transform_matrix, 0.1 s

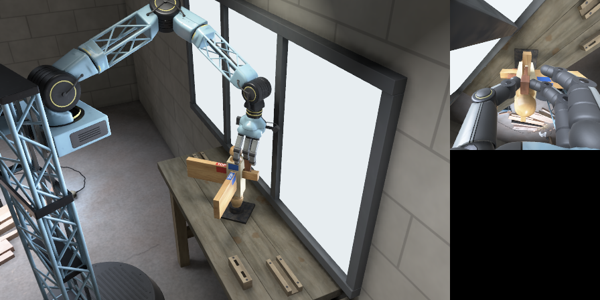R 589 -414 312, -3 9 -100, -92 -39 -1, 12, tips 0 -18 176, 30 38 178, 0 17 174, -30 58 178. Camera -469 -1340 1221, 60 60 -54, 70 -72 -2
matrix: 0.387 -0.921 -0.029 0.589 -0.917 -0.388 0.087 -0.414 -0.092 -0.007 -0.996 0.312; gripper: 0.012; thumb: 0.000 -0.018 0.176; index: 0.030 0.038 0.178; middle: 0.000 0.017 0.174; ring: -0.030 0.058 0.178

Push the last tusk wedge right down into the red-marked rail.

matrix: 0.387 -0.922 -0.028 0.589 -0.917 -0.388 0.088 -0.414 -0.092 -0.008 -0.996 0.308; gripper: 0.000; thumb: 0.000 -0.005 0.171; index: 0.030 0.039 0.178; middle: 0.000 0.000 0.167
